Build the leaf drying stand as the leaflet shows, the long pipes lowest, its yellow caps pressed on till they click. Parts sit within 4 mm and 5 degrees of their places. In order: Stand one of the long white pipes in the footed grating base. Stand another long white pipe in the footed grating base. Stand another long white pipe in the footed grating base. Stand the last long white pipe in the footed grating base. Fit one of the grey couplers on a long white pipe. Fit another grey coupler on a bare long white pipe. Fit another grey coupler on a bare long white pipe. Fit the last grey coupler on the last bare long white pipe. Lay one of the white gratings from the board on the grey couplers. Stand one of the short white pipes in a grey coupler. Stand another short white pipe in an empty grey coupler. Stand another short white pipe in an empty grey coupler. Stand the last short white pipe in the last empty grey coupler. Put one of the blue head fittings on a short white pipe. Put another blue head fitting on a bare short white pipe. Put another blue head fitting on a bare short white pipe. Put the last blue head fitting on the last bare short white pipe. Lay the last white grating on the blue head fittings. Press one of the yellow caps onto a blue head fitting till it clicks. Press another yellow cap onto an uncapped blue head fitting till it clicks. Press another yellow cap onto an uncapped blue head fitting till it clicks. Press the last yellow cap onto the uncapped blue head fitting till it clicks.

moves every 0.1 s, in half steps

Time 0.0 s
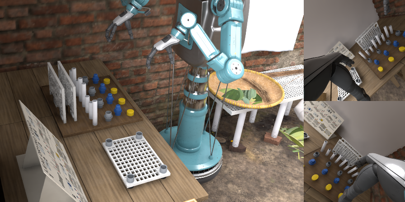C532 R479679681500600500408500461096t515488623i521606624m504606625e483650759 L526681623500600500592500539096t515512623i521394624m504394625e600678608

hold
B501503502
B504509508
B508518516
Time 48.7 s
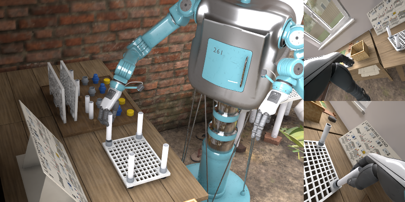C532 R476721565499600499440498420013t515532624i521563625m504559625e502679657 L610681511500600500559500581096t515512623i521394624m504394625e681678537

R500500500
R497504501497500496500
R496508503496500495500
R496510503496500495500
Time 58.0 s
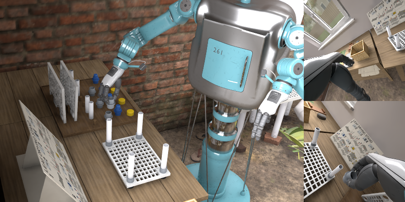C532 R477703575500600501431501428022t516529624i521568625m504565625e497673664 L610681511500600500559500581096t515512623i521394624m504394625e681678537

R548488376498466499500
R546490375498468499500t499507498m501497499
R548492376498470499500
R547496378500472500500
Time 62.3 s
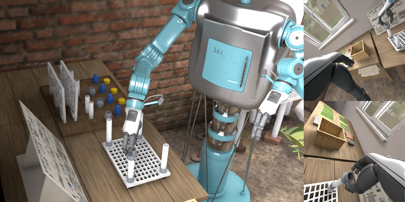C532 R500709514501600500471500404044t515518624i521578625m504576625e512669610 L610681511500600500559500581096t515512623i521394624m504394625e681678537

R471464580500518500500
R463472605500522500500e452524590
R458482622500526500500
R456488626501528498500
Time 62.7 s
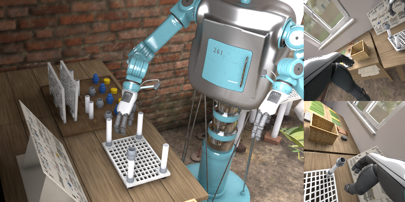C532 R493703535500600499457499410046t515516624i521578625m504577625e503674628 L610681511500600500559500581096t515512623i521394624m504394625e681678537

R455494628503530499500
R453500627503532499500
R453506627503534499500
R453510627503536499500
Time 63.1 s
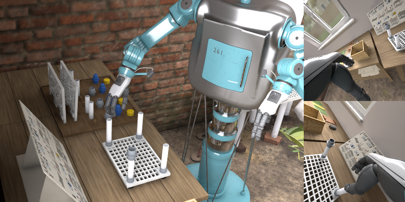C532 R484702562500600499437499422046t515516624i521578625m504577625e499676651 L610681511500600500559500581096t515512623i521394624m504394625e681678537

R454516625503538499500
R454520625500538500500
R454524625500538500500
R453528622503538499500
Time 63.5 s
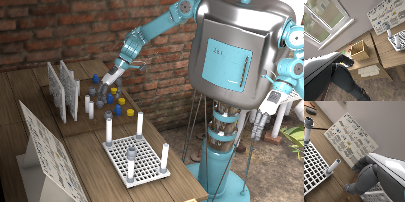C532 R474706588500600499419499442046t515516624i521578625m504577625e500672675 L610681511500600500559500581096t515512623i521394624m504394625e681678537

R453532622503538499500
R454536621502538501500
R455538619502536501500
R455540619502536501500
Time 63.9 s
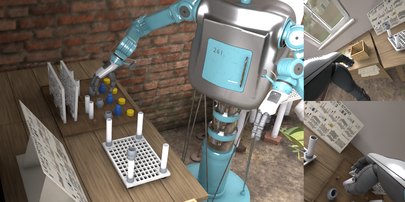C532 R465713614500600499406500466046t515516624i521578625m504577625e505664695 L610681511500600500559500581096t515512623i521394624m504394625e681678537

R455540619502534501500
R457542620502534501500e546490554
R457544620502532501500e546496545
R455546619502530501500e546504533
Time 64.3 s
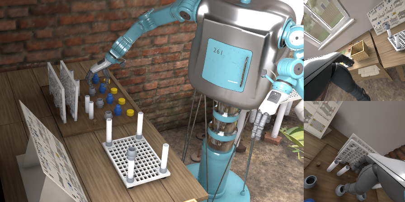C532 R456722639500600500400500490046t515516624i521578625m504577625e514662706 L610681511500600500559500581096t515512623i521394624m504394625e681678537

R456550617502530501500e541508524
R459554612500528500500
R464556598500522500500
R470554582502516501500
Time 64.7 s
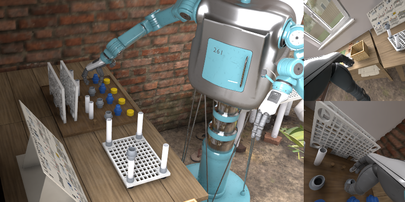C532 R447733663500600499400500510046t515516624i521578625m504577625e522664710 L610681511500600500559500581096t515512623i521394624m504394625e681678537

R482544551502510501500
R491532525
R496516507
R499506502
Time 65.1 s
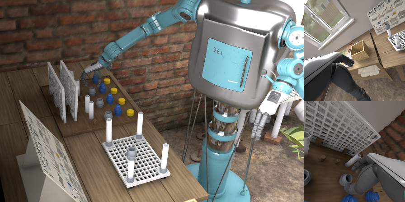C532 R444740670500600500401500514046t515516624i521578625m504577625e523666709 L610681511500600500559500581096t515512623i521394624m504394625e681678537

hold
hold
hold
R500504500t500505500i500495500m500495500
R500512500
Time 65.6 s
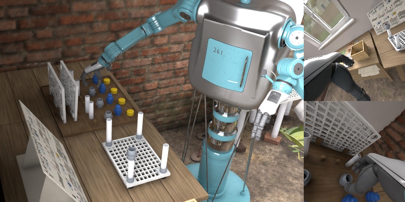C532 R444741670500600500401500514044t515517624i521576625m504576625e523666709 L610681511500600500559500581096t515512623i521394624m504394625e681678537

R500520500t500505500i500495500m500495500
R501524498t500504500i500495500m500495500
R501520498i500495500m500495500
R500514500t500503500i500495500m500495500
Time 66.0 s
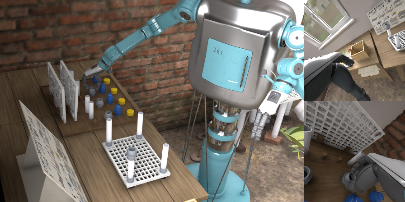C532 R445745670500600500401500514031t515523624i521569626m504569625e523669707 L610681511500600500559500581096t515512623i521394624m504394625e681678537

Rt500503500i500495500m500495500
Rt500503500i500495500m500495500
R500500500t500503500i500494500m500495500
Rt500499500i500499500m500495500
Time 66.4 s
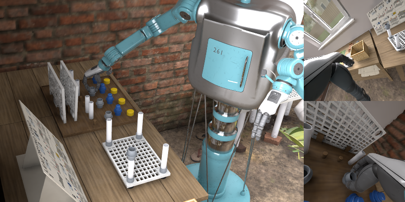C532 R445746670500600500401500514024t515525624i521564626m504563625e523669707 L610681511500600500559500581096t515512623i521394624m504394625e681678537

Rm500495500
Rt500504500i500496499m500500499
Rt500510498i500493498m500500499
R500494500t500506499i500496499m500501500e495490504
